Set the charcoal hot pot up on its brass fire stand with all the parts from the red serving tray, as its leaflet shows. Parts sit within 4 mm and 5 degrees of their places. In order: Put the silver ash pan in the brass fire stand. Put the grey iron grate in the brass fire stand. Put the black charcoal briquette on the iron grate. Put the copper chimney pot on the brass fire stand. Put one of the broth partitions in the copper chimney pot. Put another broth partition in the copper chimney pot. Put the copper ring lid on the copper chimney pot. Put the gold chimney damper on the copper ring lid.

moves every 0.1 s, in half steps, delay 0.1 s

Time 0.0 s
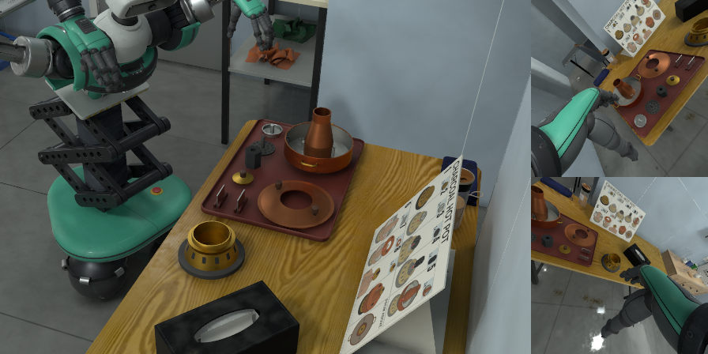C536 R410677584499600501578501438096t515488623i521606624m504606625r487607622l472604602e320672611 L491686663500600501422499562096t515512623i521394624m504394625r487393622l472396602e497672752

hold
B501498500
B503492501
B506484503
L498500496 B509475505
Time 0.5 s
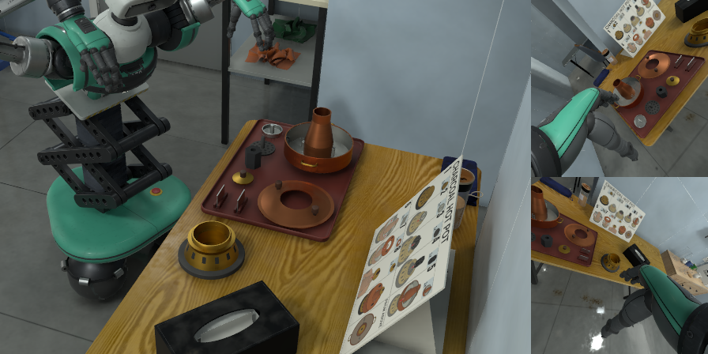C536 R410676583499600500579501438096t515488623i521606624m504606625r487607622l472604602e320672610 L490686662500600501422500562096t515512623i521394624m504394625r487393622l472396602e497672751

B513467507
B516459508
B519452509
B521446510
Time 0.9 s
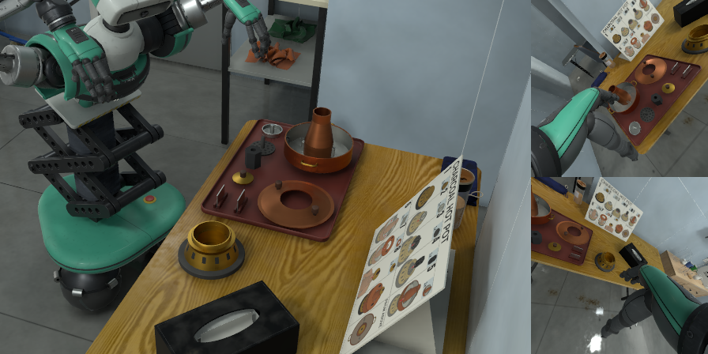C536 R408677568499600501580501440096t515488623i521606624m504606625r487607622l472604602e318672597 L487686649500600501421499561096t515512623i521394624m504394625r487393622l472396602e492672741

R497500498 B523440511
B525436512
B526432513
B527430513
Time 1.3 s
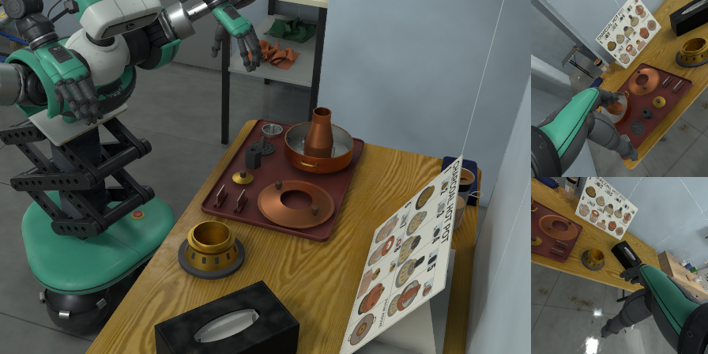C536 R405677545499600501582501442096t515488623i521606624m504606625r487607622l472604602e314672571 L482686628500600501419499558096t515512623i521394624m504394625r487393622l472396602e484672721

B528429513
B528429514
B528430514
B526431513
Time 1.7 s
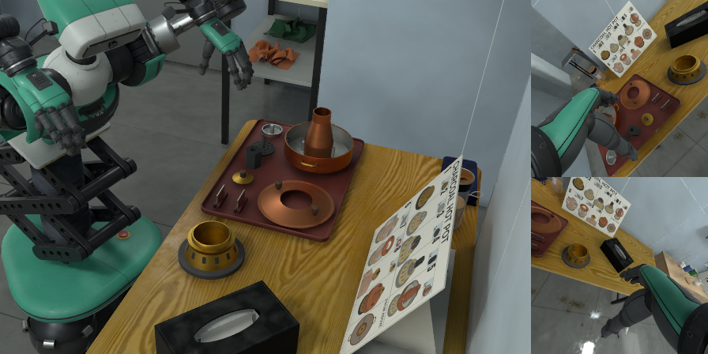C536 R404677517499600501584501445096t515488623i521606624m504606625r487607622l472604602e311672540 L476686603500600501417499555096t515512623i521394624m504394625r487393622l472396602e476672696

B525435512
B523438512
B522444511
B520449509
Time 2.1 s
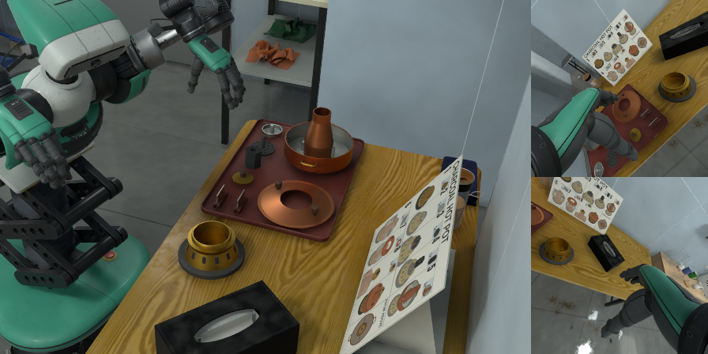C536 R402677494499600501585501448096t515488623i521606624m504606625r487607622l472604602e309672511 L472686582500600501415499553096t515512623i521394624m504394625r487393622l472396602e468672672

B517457508
B514464507
B511472505
B508480503
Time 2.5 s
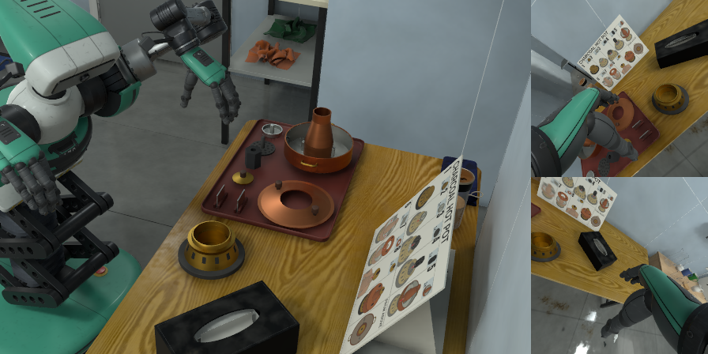C536 R402677475499600501587501450096t515488623i521606624m504606625r487607622l472604602e309672491 L470686565500600501414499550096t515512623i521394624m504394625r487393622l472396602e464672656

B504489502
hold
hold
hold
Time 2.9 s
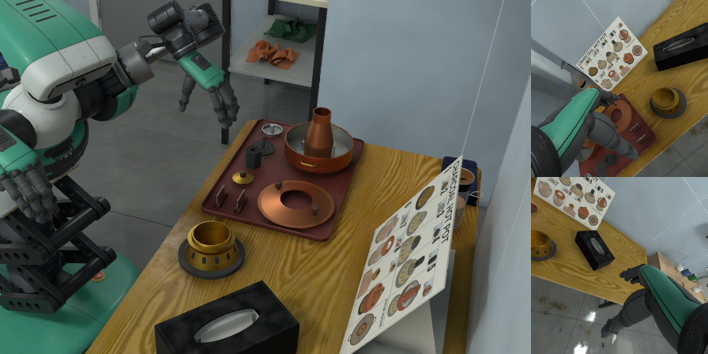C536 R402677471499600501587501451096t515488623i521606624m504606625r487607622l472604602e309672485 L470686561500600501413499550096t515512623i521394624m504394625r487393622l472396602e462672651

hold
hold
R498500499
R495504493501502498500
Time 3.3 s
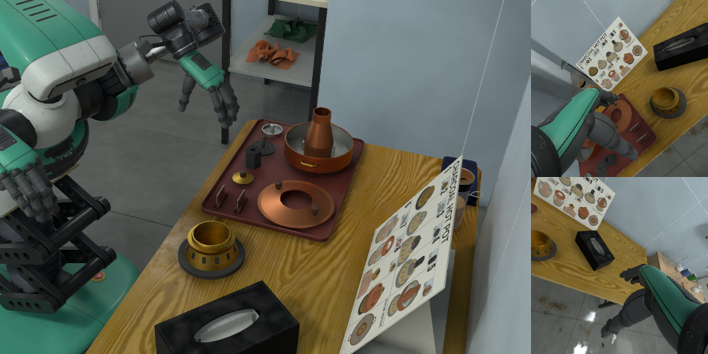C536 R402677471499600501587501450096t515488623i521606624m504606625r487607622l472604602e309672485 L470686561500600501413499550096t515512623i521394624m504394625r487393622l472396602e462672651

R489516481504504498500
R483532466507508495500e488544483
R482546458509508495500e489560479
R489560459509508495500e495576471
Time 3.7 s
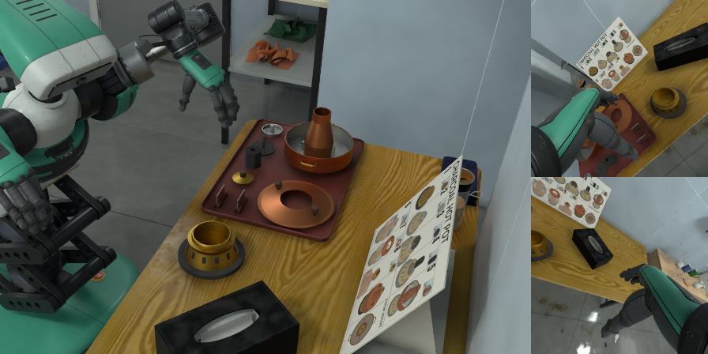C536 R400680468501600503585501448096t515488623i521606624m504606625r487607622l472604602e307677483 L470686561500600501413499550096t515512623i521394624m504394625r487393622l472396602e462672651

R503572467511504496500e510588465
R523578480508500496500
R544580496507494498500e546590458
R565572518503488500500e563584458
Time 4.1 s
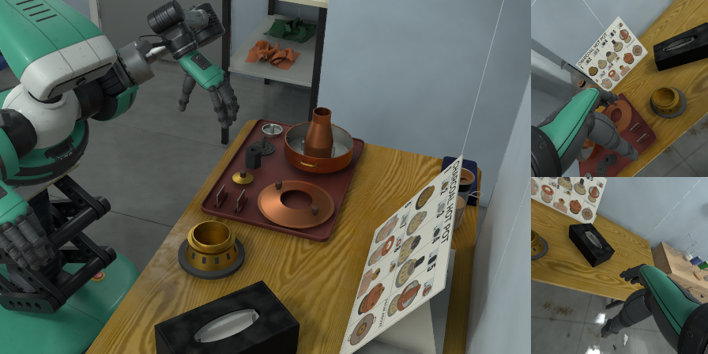C536 R402695461505599511584501446096t515488623i521606624m504606625r487607622l472604602e309694476 L470686561500600501413499550096t515512623i521394624m504394625r487393622l472396602e463672651

R579562539498484499500e578568465
R589544558493480499500e592554468
R590530571488480499500e597538474
R584516574486480499500e593524482
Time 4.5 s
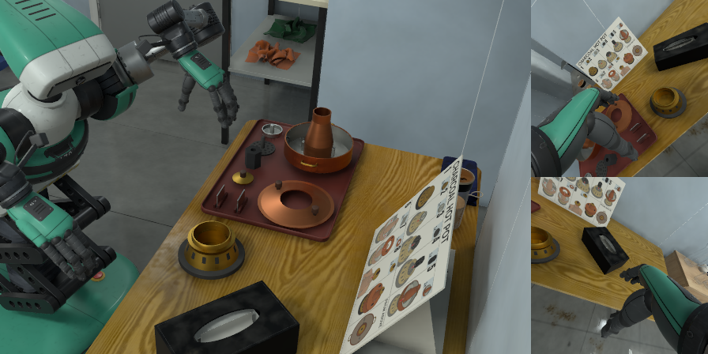C536 R418707469504599510590500456096t515488623i521606624m504606625r487607622l472604602e324709469 L470686561500600501413499550096t515512623i521394624m504394625r487393622l472396602e462671651

R570506570484480498500e581506490
R550500560486484499500e561500494
R532500543488490499500e541500497
R518498522494494498500
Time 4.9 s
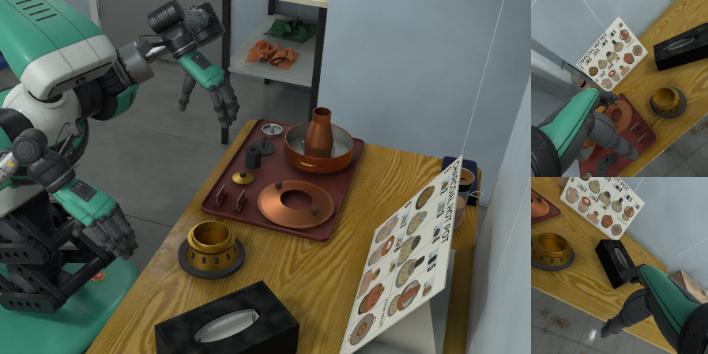C536 R431708482504600500594496467096t515488623i521606624m504606625r487607622l472604602e341712466 L470686561500600501413499550096t515512623i521394624m504394625r487393622l472396602e462672651

R507500508
hold
hold
hold
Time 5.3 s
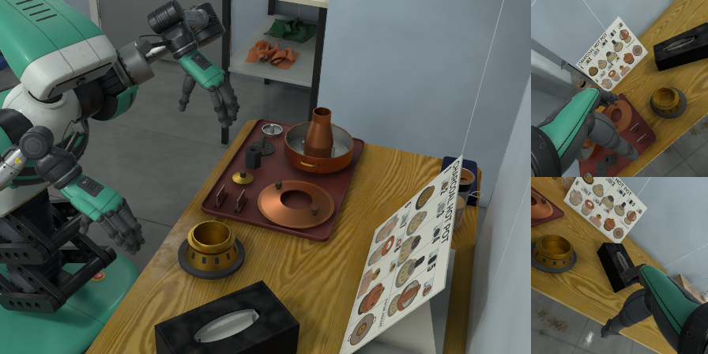C536 R432708484505600498595495469096t515488623i521606624m504606625r487607622l472604602e344712466 L470686561500600501413499550096t515512623i521394624m504394625r487393622l472396602e462672651

hold
Ri499500500m500496500
Ri497500500m500476497r500484501l500495502
Ri496500500m501449480r500456492l502471507
Ri495500500m502445456r502438465l506442491
Rm502466457r503453448l507442463
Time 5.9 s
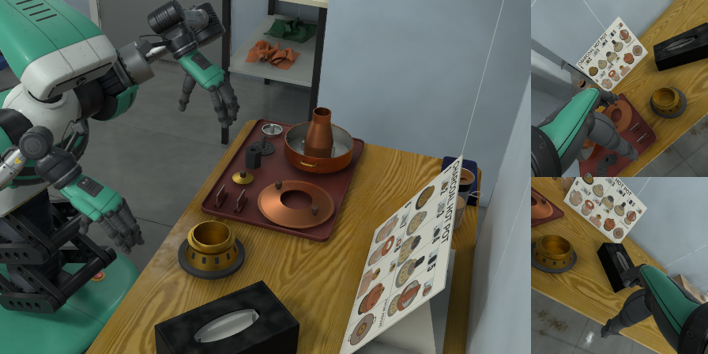C536 R432708484505600498595495469089t515488623i518606624m504579621r487587622l472595606e343712466 L470686561500600501413499550096t515512623i521394624m504394625r487393622l472396602e462672651

Rm501488474r502479458l505468455
Rm500497492l501493470
Rm500499495l500500490
Rr500500498l501500498
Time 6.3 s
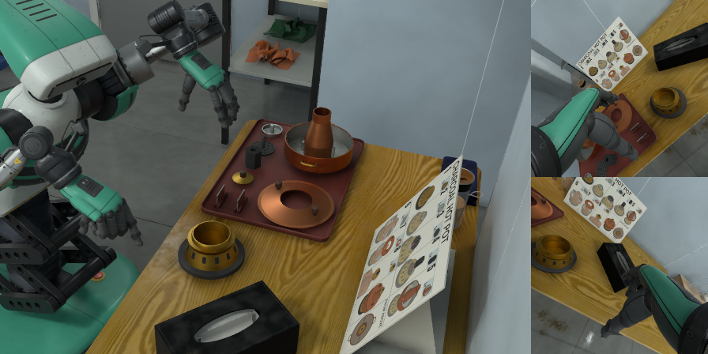C536 R432708484505600498595495469071t515488623i515605624m506543578r490540570l479539565e343712466 L470686561500600501413499550096t515512623i521394624m504394625r487393622l472396602e462672651

Rr500500498l501500498
Rr500500498 Li499500500m500505500r500501500
Rr500500498l500500498 Li497500500m500529496r500518501l500506503
Rl500500498 Li496500500m501553477r501548490l503533506
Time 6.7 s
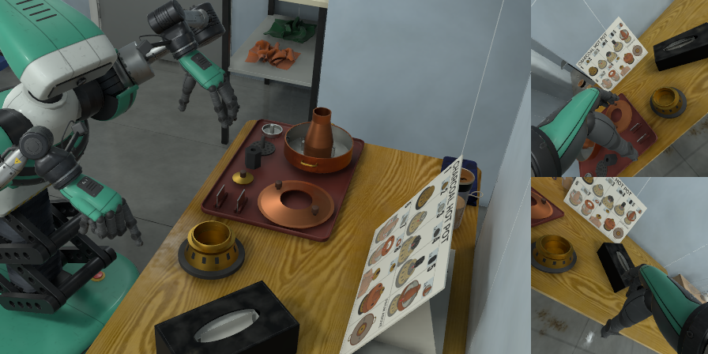C536 R432708484505600498595495469071t515488623i515605624m506543575r490539568l479539562e343712466 L470686561500600501413499550096t515512623i521394624m504395625r487393622l472396602e462672651

Rr500501499 Li495500500m502552460r502562461l507560489
Rr500501499 Lm502531456r502544449l507556460
Rl500500499 Lm501511472r501518460l502529455
Lr501502484
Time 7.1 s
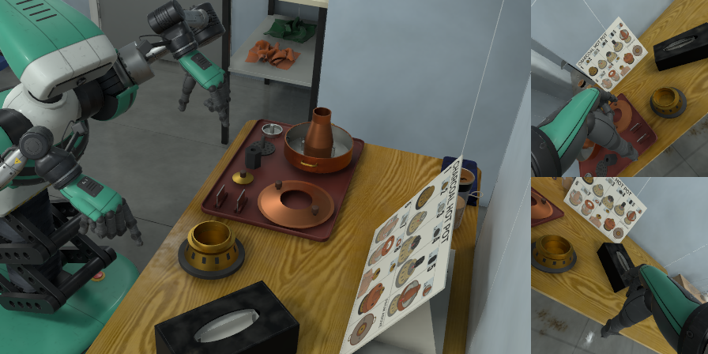C536 R432708484505600498595495469071t515488623i515605624m506543575r490540566l479539560e343712466 L470686561500600501413499550072t515512623i516395624m506454587r489458586l478456591e462672651

Lm500501496l501500492
Lr500499496l501500496
Lm500500499
Rt500505502i500490502 L504504511t500495502i500511502
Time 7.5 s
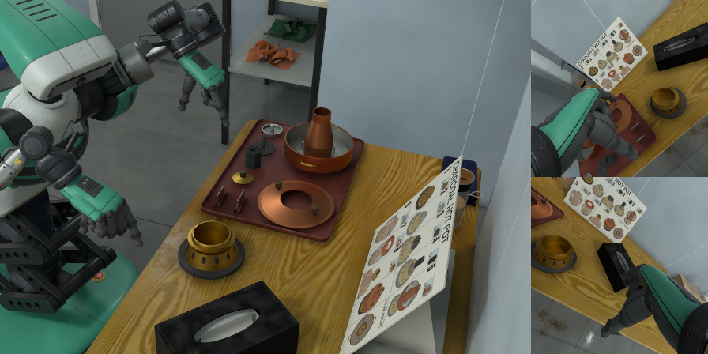C536 R432708484505600498595495469071t515488623i515605624m506543575r490540566l479539560e343712466 L470686561500600501413499550071t515512623i515395624m506457574r490460569l479462562e462672651

Rt500510502i500484502 L512514530500502500500t500490502i500516502
Rt500511501i500484501 L525528555500506500500t500489501i500516501
Rt500512500i500489500 L536540580500508500500t500488500i500511500
Rt500510500i500489500 L544548593500510500500t500490500i500511500
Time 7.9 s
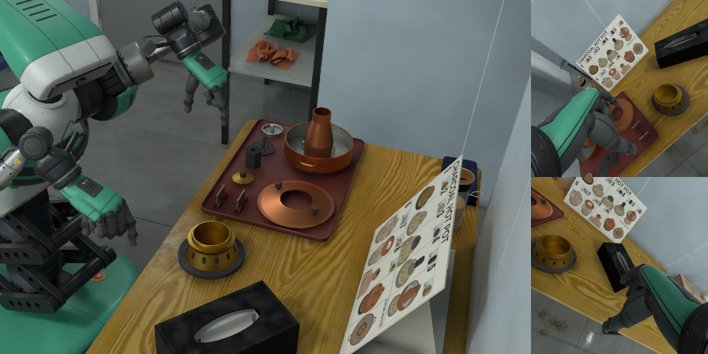C536 R432708484505600498595495469055t515497625i515590626m506543575r490540566l479539560e343712466 L472688567500600501414500551055t515503625i515410626m506457574r490459567l479461560e463675657

Rt500511500i500488500 L546550597498510499500t500489500i500512500
Rt500511500i500489500 L544550596498510499500t500489500i500511500
Rt500510500i500488500 L543550597500508500500t500490500i500505500
Rt500510500i500494500 L544552599500508500500t500490500i500505500
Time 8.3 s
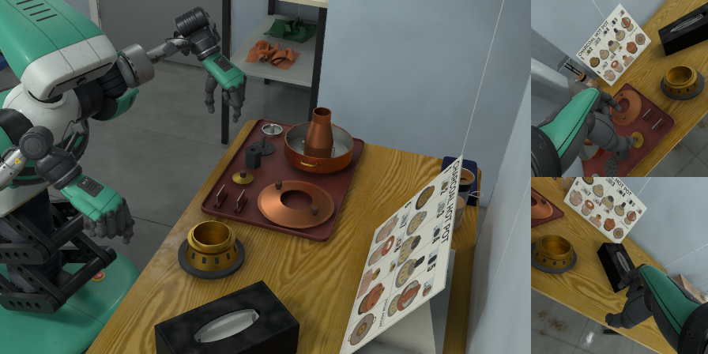C536 R432708484505600498595495469034t515510625i515577626m506543575r490540566l479539560e343712466 L481698585501600500418501557034t515490625i515424626m506457574r490459567l479461560e458689676

Rt500509500i500494500 L544552599500510500500t500491500i500504500
Rt500510500i500496500 L546552597500510500500t500500499i500506499r500500499l500500499
Rt500501499i500495499 L546550597500508500500t500500499i500502500
Rt500505499i501491498m500500498r500500498l500501498 L546550597500508500500t500499500i500501500
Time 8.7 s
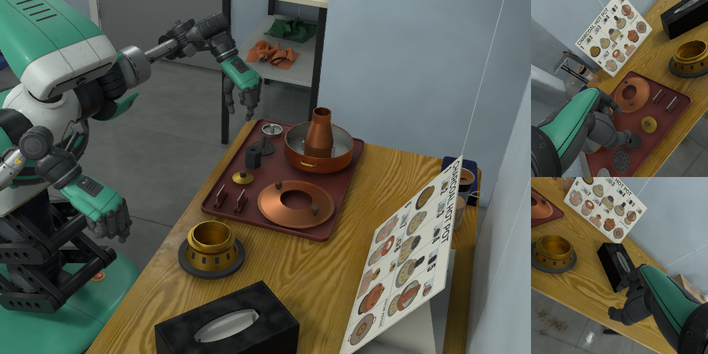C536 R432708484505600498595495469019t515522625i515569626m506543575r490540566l479539560e343712466 L490709605500600500422500562022t515480625i515429625m506457574r490459567l479461560e446700692

Rt500503500i500499500m500501500r501500500l501500500 L544550599500510497500t500494500i500504500m500500499r500500499e438534543
Rt500504500i500498500m500501500r501500500 L543550600500510497500t500499500i499500500m500499500r501500500e443532534
Rt499500500i499504501m500500501r500500501l500500501 L542550599500508497500t500499500i500501500e449528526
Rt499501500 L540548601500508500500t500499500i500498500r500500501e454522520
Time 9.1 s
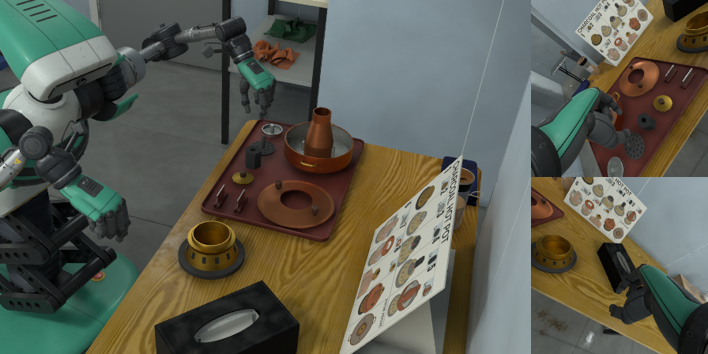C536 R432708484505600498595495469013t515526624i516564625m506544574r491540566l479539559e344712466 L500719624501600500426501567018t515478624i515431625m506457573r490460566l478461559e433707700

Rt500501500 L538548601500508500500m500500501
Rt500501500 L536548603501510498500
L536548603501510498500
L530552588501508498500
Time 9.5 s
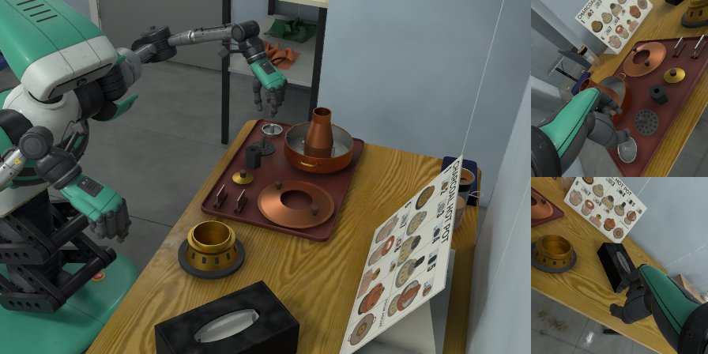C536 R432708484505600498595495469013t515527624i515566626m506544574r490540566l478539560e344712466 L508729644501600499431501572019t515477624i515429625m506456574r490460566l478461559e424710704

L520554559e485512506
L509546527
L503530510
L499514502
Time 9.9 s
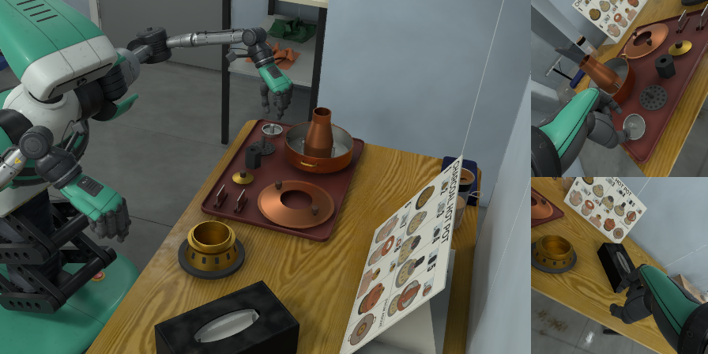C536 R432708484505600498595495469013t515527624i515566626m506544574r490540566l478539560e344712466 L512739657501600499433502575019t515477624i515429625m506456574r490460566l478461559e421712705

hold
hold
hold
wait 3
L501512498499502502500t500498500i500502500
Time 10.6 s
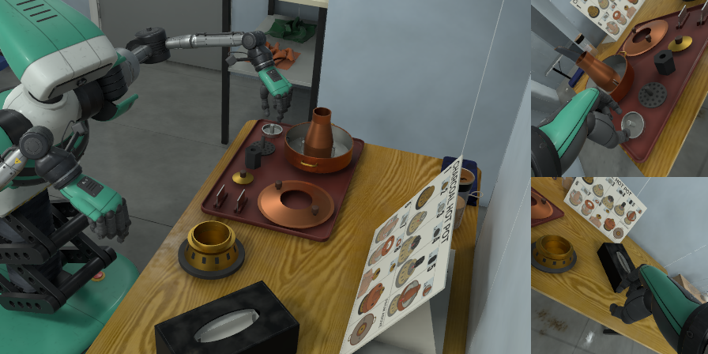C536 R432708484505600498595495469013t515527624i515566626m506544574r490540566l478539560e344712466 L512741657502600499433502574019t515477624i515429625m506456574r490460566l478461559e420712705

L502524497t500496500i500505500
L502530497
L501526498t500496500i500505500
L500524500t500496500i500505500
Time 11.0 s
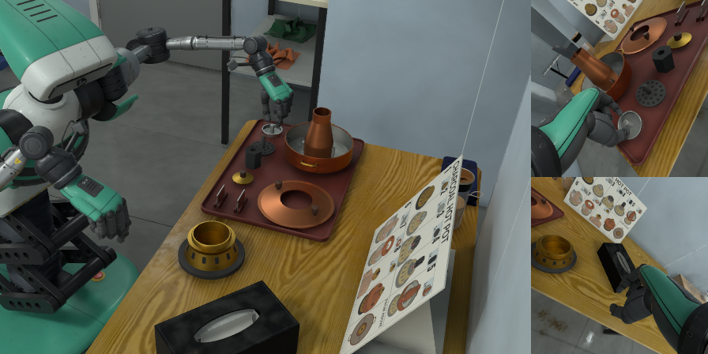C536 R432708484505600498595495469013t515527624i515566626m506544574r490540566l478539560e344712466 L513745657501600499434501575013t516474624i516434626m506456574r490460566l478461559e421712705

L500522500i500505500
L500514500t499496500i500506500
Lt499496500i500506500
Li501506500
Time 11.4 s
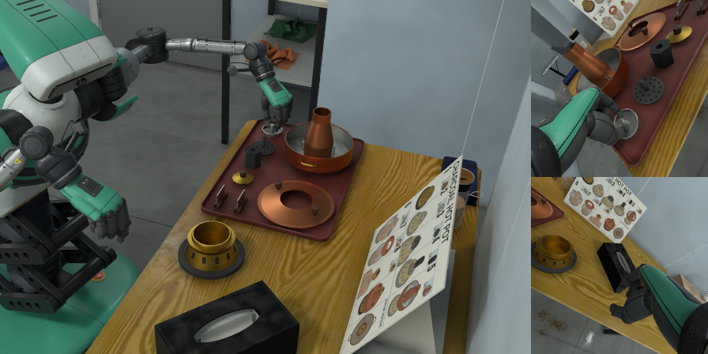C536 R432708484505600498595495469013t515527624i515566626m506544574r490540566l478539560e344712466 L513749657501600499434501575006t515469624i516440626m506456574r490460566l478461559e420712705

Lt500496500i501506500
Lt501500500i500503500
Lt501496499i501505498m500500499r500500499
Lt501491497i502509496m500500497r500500497l501500498
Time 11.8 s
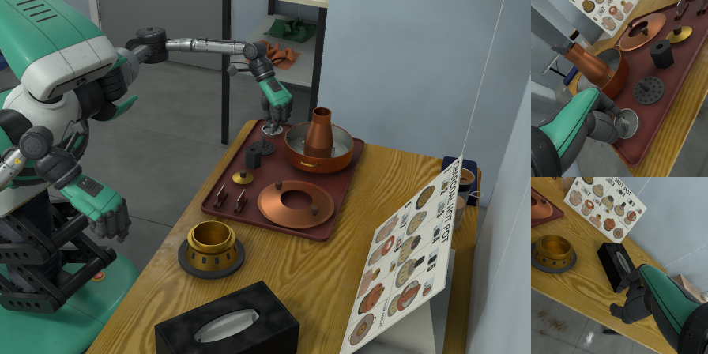C536 R432708484505600498595495469013t515527624i515566626m506544574r490540566l478539560e344712466 L513749657501600499434502575003t515468625i516444626m506456574r490460566l478461559e420712705

Lt501488496i502511495
Lm500500497r500500497l501499497
Lt501489497i501511496m500500497r500500497
Lm500500497r500500497l500500498
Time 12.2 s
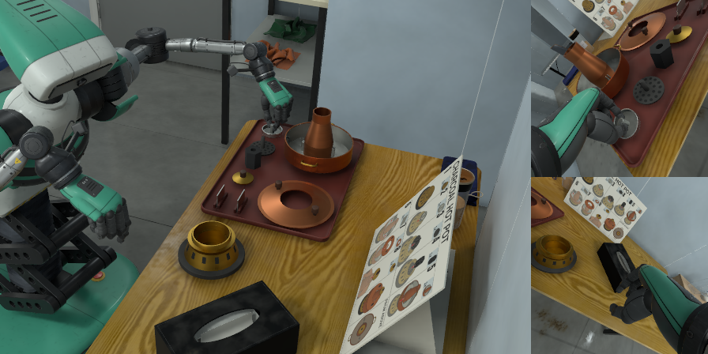C536 R432708484505600498595495469013t515527624i515566626m506544574r490540566l478539560e344712466 L513749657501600499434501575001t515466624i516445625m506456571r490460563l479460556e420712705

Lm500500497r500500497l500500498
hold
Lm500500497r500499497l500499498
hold
Lm500500497r500499497l500499498
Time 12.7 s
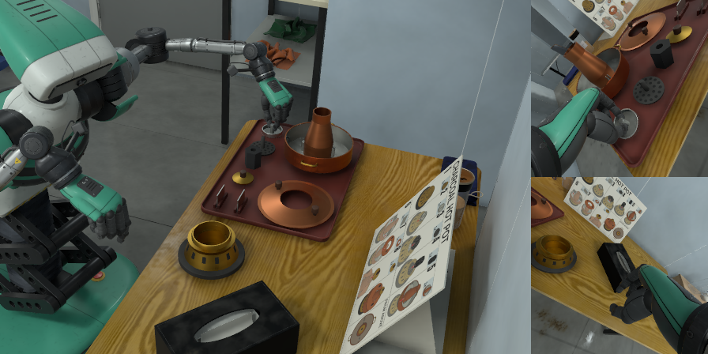C536 R432708484505600498595495469013t515527624i515566626m506544574r490540566l478539560e344712466 L513749657501600499434501575001t515467624i516445625m506456567r490460559l479460554e420712705

hold
Lm500500497r500499498l500499498
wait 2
L499468502m500499499r499499499
L498436499498502499500
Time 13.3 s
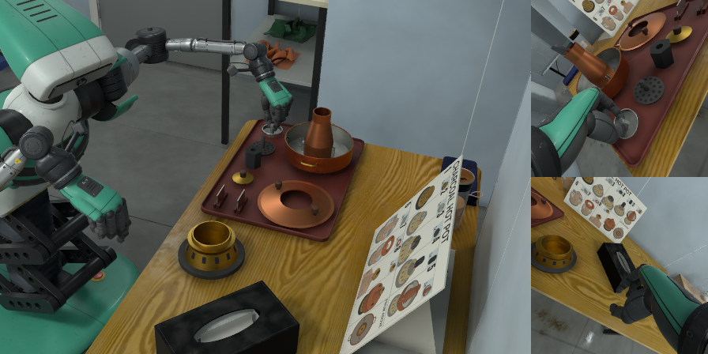C536 R432708484505600498595495469013t515527624i515566626m506544574r490540566l478539560e344712466 L513749657501600499434502575001t515467624i516445625m506456563r490458556l478458551e420712705

L495408483
L490404464e528494494
L482422435e530494491
L477452410e529492489
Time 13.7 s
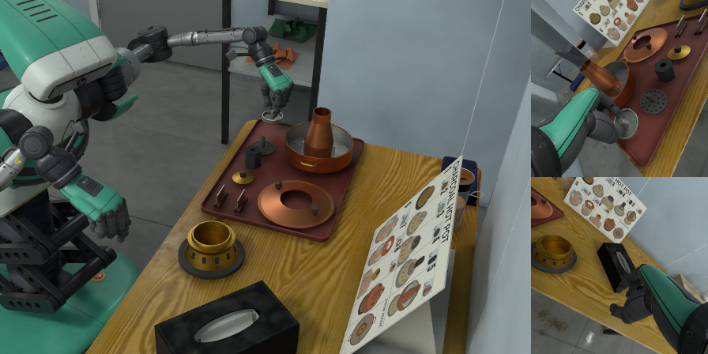C536 R432708484505600498595495469013t515527624i515566626m506544574r490540566l478539560e344712466 L512734654502600498435503576002t515466624i516445625m506455562r490457555l478458551e423711704

L470480392
L470492387
L470496387
L468496388499500502500
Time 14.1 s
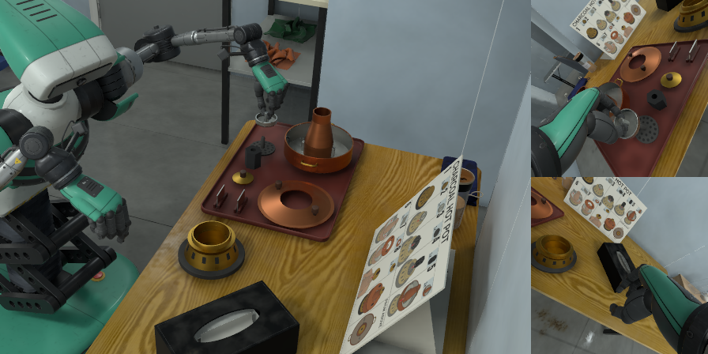C536 R432708484505600498595495469013t515527624i515566626m506544574r490540566l478539560e344712466 L506728634502600499434502575001t515466624i516445625m506455562r490457555l478458551e429709702

L468496388
L470496387
L470498387
L470496387
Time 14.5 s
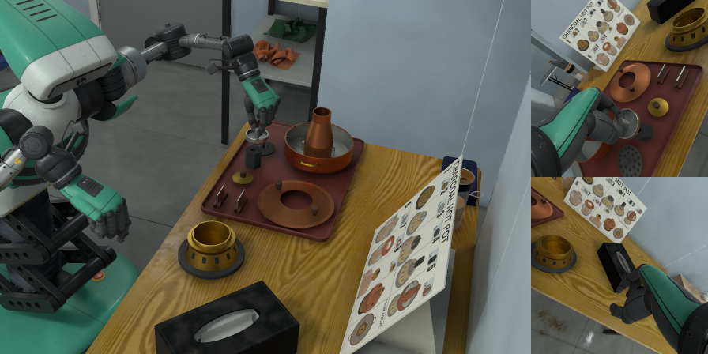C536 R432708484505600498595495469013t515527624i515566626m506544574r490540566l478539560e344712466 L500727612501600499434502575001t515466624i516445625m506455562r490457555l478458551e438705697

L468496388e565474450
L468496388e565468440
L468496388e563466430
L470498387e563472420
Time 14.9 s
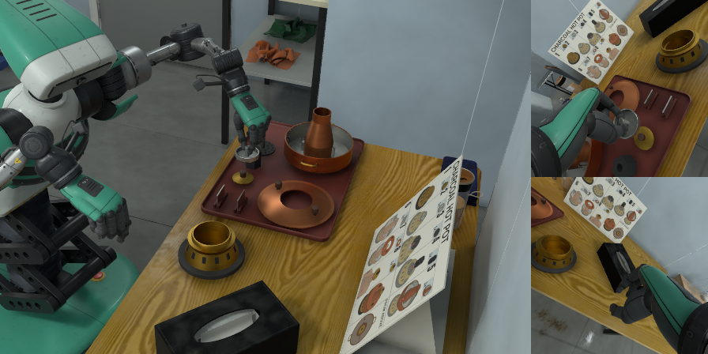C536 R433708484505600498595495469013t515527624i515566626m506544574r490540566l478539560e343711466 L494727589501600498434502575001t515466624i516445625m506455562r490457555l478458551e451700687

L470498387500502500500e558472416
L470498390e552470408
L470496390e544468405
L470494390
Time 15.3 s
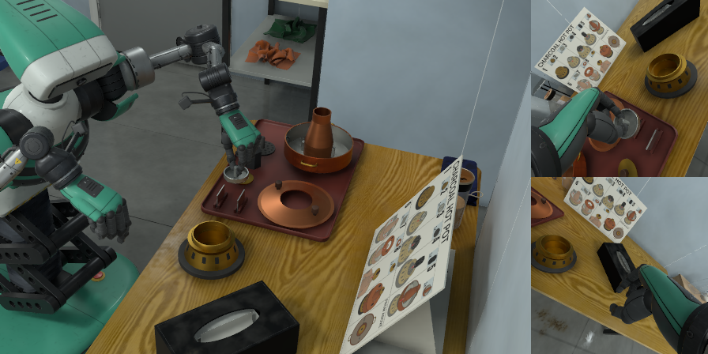C536 R433708484505600498595495469013t515527624i515566626m506544574r490540566l478539560e344712466 L488727567501600499435501576001t515466624i516445625m506455562r490457555l478458551e463694670

L471496388t503488497r500499500
L471498388
L471498388e514476392
L470498392
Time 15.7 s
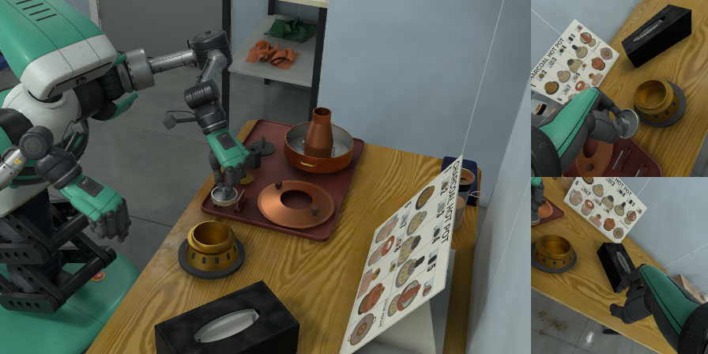C536 R432708484505600498595495469013t515527624i515566626m506544574r490540566l478539560e343711466 L482726544500600499435501576001t515466624i516444625m506455562r490457556l478458551e470689649

L477502410
L482510435
L492512465
L496510489t501489496
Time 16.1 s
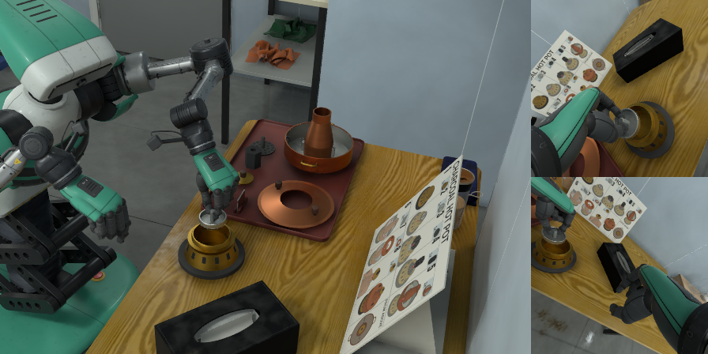C536 R432708484505600498595495469013t515527624i515566626m506544574r490540566l478539560e344712466 L477727526500600499435501576001t516466624i516444625m506455562r490457556l478458551e470686631

L502504501
hold
hold
hold
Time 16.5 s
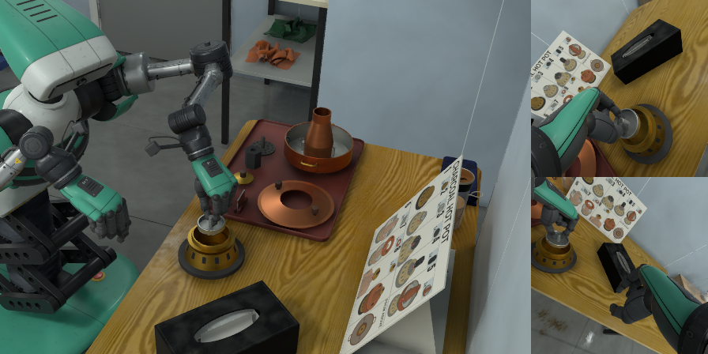C536 R432708484505600498595495469013t515527624i515566626m506544574r490540566l478539560e344712466 L476729524500600498435502576001t515466624i516444625m506455562r490457556l478458551e470687629

hold
L500508500
L500516500500500503500
L499522502
L500524503500500503500
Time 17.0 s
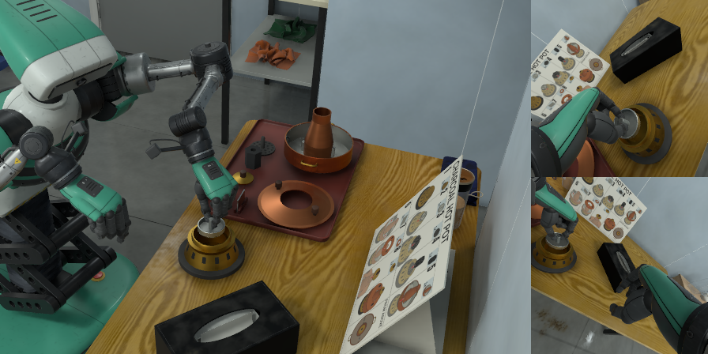C536 R432708484505600498595495469013t515527624i515566626m506544574r490540566l478539560e344712466 L476731524499600498435501576001t515466624i516444625m506455562r490457556l478458551e471688629

L500532503500500503500
L500538500e502508501
L500540500e501508498
L500540500
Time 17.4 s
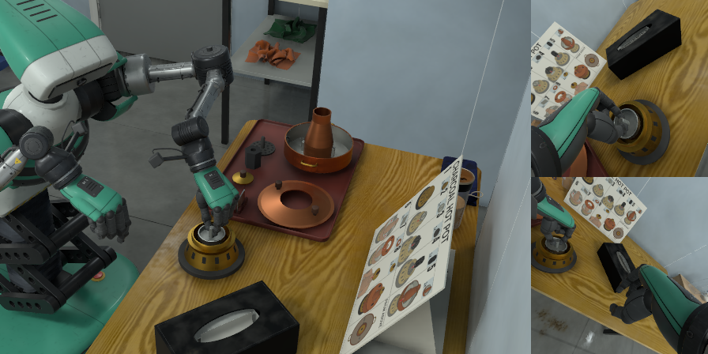C536 R433708484505600498595495469013t515527624i515566626m506544574r490540566l478539560e344712466 L477738524498600499434500576001t515466624i516444625m506455562r490457556l478458551e471691630

L499540502
L500534500
L500524500
L499518502
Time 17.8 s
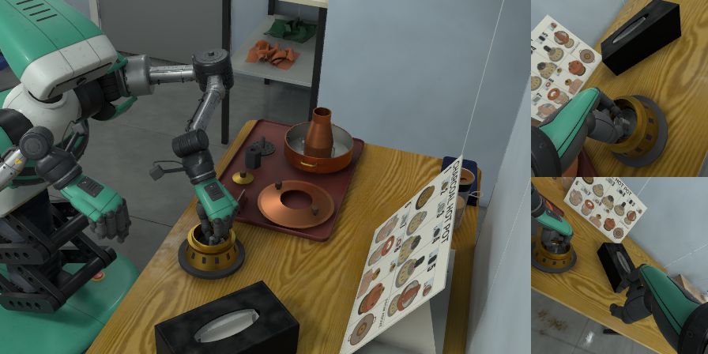C536 R433708484505600498595495469013t515527624i515566626m506544574r490540566l478539560e343712466 L477745524498600498434500576001t515466624i516444625m506455562r490457556l478458551e472693630

hold
L499504502
hold
hold
Lt500494498i501505498
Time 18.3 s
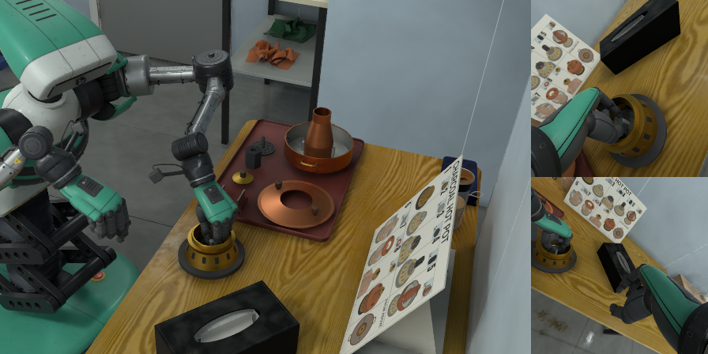C536 R432708484505600498595495469013t515527624i515566626m506544574r490540566l478539560e343712466 L476747524499600498435500576001t515466624i516444625m506455562r490457556l478458551e472694630

L502502501t500501500i500501500
Li500499500
Lt501501500i500498500
Lt501502500i500498500
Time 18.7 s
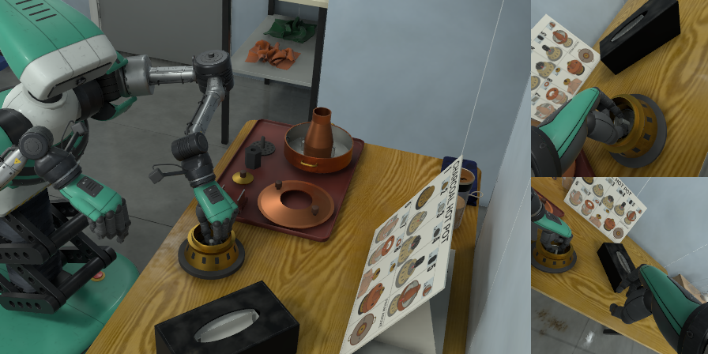C536 R432708484505600498595495469013t515527624i515566626m506544574r490540566l478539560e343712466 L476747524499600498435500576004t515468624i516443626m506455562r490457555l478458551e472694630

Lt500502500i499497500
Lt500502500
L500486500t500504500i499494500m500500502r500501502l500501501
L502460501t500510500i500488500r500501504
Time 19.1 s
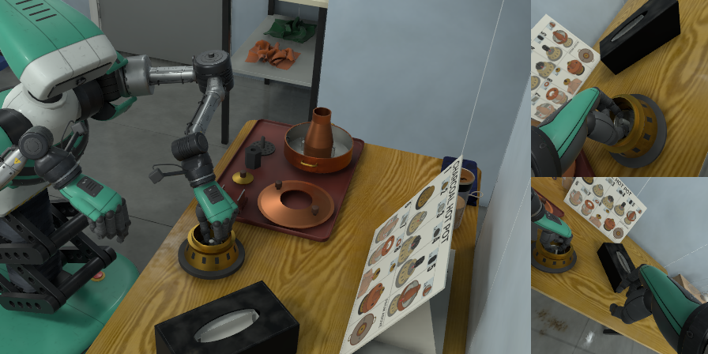C536 R432708484505600498595495469013t515527624i515566626m506544574r490540566l478539560e343712466 L476747524499600498435500576007t515470624i516441626m506455562r490457555l478458551e472694630

L502426504t500507500m500501507r500503506l500501504
L503404510i500493500m500503506r500502506l501503505e491456511
L507416533m500501508r500500504l501501506e494466531
L517450569r500499503e496484563
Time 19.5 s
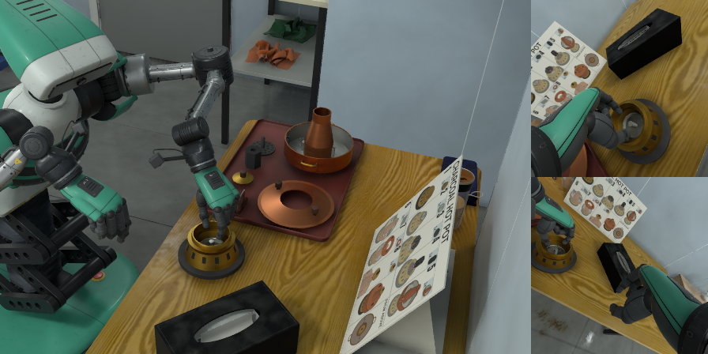C536 R433708484505600498595495469013t515527624i515566626m506544574r490540566l478539560e344712466 L477735525498600498435500576020t515478624i515429626m506456569r490460561l478460554e471690631

L523484597m500500502r500500502l500499503
L526498609500498500500m500500502r500500502l500500502
L526504609
L526506609r500500501
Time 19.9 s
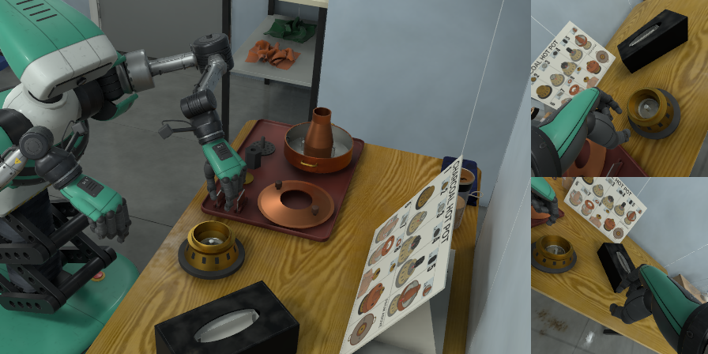C536 R433708484505600498595495469013t515527624i515566626m506544574r490540566l478539560e343712466 L481728542499600498434501575020t515478624i515428626m506457573r490459565l478460559e470689647

L524506608e468518602
L524506608
L527506608
L527508608
